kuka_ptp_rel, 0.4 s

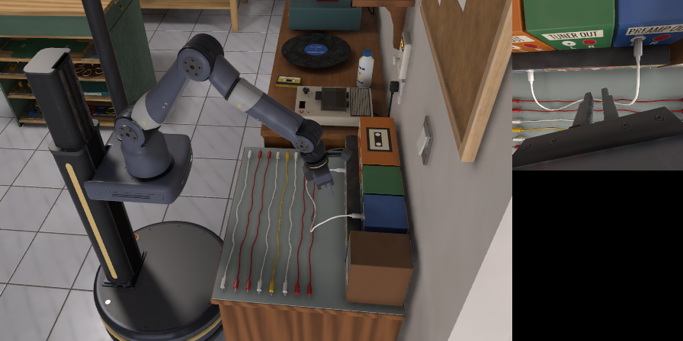R joints 14 48 70 11 47 -35, 644 -112 142, 29 7 -95, 26 -97 0, 18. Torso joints 476. Base. Camera 614 -1123 1154, -13 72 -68, 99 13 -5

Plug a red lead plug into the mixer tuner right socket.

PTP_REL {A1 -8.75, A2 0.89, A3 3.27, A4 7.02, A5 1.17, A6 -25.93}
